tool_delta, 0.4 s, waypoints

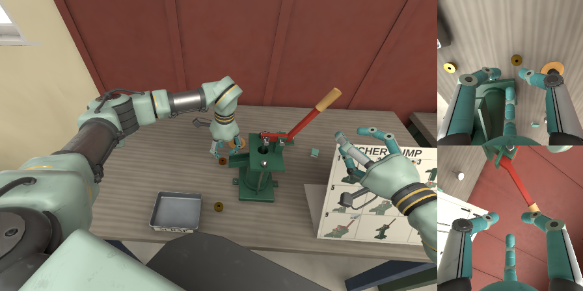R 299 358 336, -23 11 97, -3 -99 11, 46, tips 0 -31 147, 27 16 147, -27 16 147. L 17 575 492, 0 100 1, -33 -1 94, 37, tips 0 26 147, 23 -13 147, -23 -14 147. Base. Head 26 48. Camera 674, 0 75 67, 100 0 0

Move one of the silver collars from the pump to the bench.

R500500500500500500500t500500500i499499500m500500500 L509439412501500475487t500493497i492505497m508504497 B500500500
